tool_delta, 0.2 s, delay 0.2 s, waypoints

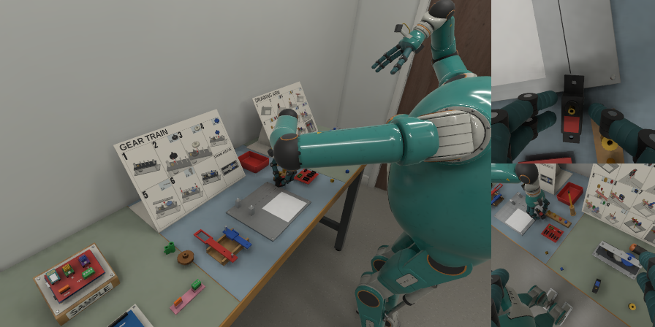R 524 182 996, -63 78 -4, 6 9 99, 126, tips 0 -75 146, 12 74 147, -12 74 147. L 131 553 817, -7 98 -19, -60 11 79, 31, tips 0 24 146, 12 -24 147, -12 -24 147. Base. Camera 589, -1 51 86, 100 2 0

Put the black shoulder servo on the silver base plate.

R500500500500500500500 L500500500500500500485t500491500i500507500m500507500 B499500500
